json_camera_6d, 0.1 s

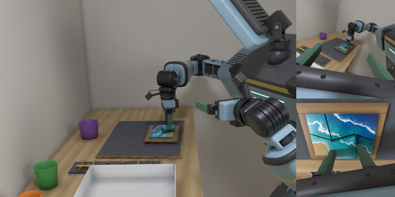R 92 116 1530, 5 96 26, -10 -25 96, 52. L 198 11 973, -34 -15 93, 94 -12 33, 110. Base. Camera 567, -5 -97 -25
{"right": {"position": [0.092, 0.116, 1.530], "rotation": [-0.994, 0.075, -0.084, -0.100, -0.253, 0.962], "gripper": 0.052}, "left": {"position": [0.198, 0.011, 0.973], "rotation": [-0.062, -0.981, -0.184, 0.938, -0.120, 0.325], "gripper": 0.110}, "base": [0.000, 0.000, 0.000]}

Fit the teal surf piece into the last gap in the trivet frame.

{"right": {"position": [0.092, 0.120, 1.531], "rotation": [-0.994, 0.075, -0.084, -0.101, -0.252, 0.962], "gripper": 0.049}, "left": {"position": [0.198, 0.011, 0.973], "rotation": [-0.062, -0.981, -0.184, 0.938, -0.120, 0.325], "gripper": 0.110}, "base": [0.000, 0.000, 0.000]}
